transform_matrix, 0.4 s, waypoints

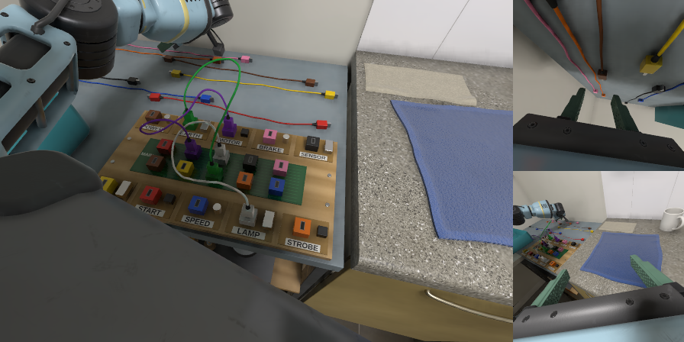R 413 -353 1101, 59 70 -40, 77 -64 1, 110. L 673 565 919, 1 81 -58, -100 1 0, 48. Base. Head 28 55. Camera 192 34 1258, 51 27 -82, 47 -88 0
right matrix: 0.251 0.769 0.588 0.413 0.313 -0.639 0.702 -0.353 0.916 0.008 -0.402 1.101; gripper: 0.110
left matrix: -0.006 -1.000 0.005 0.673 -0.580 0.008 0.815 0.565 -0.815 0.002 -0.580 0.919; gripper: 0.048
base: 0.000 0.000 0.000
head: 0.489 0.961

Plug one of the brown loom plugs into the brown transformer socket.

right matrix: 0.251 0.769 0.588 0.413 0.313 -0.639 0.702 -0.353 0.916 0.008 -0.402 1.100
left matrix: -0.033 -0.999 0.043 0.672 -0.578 0.054 0.814 0.574 -0.815 0.002 -0.579 0.902; gripper: 0.034
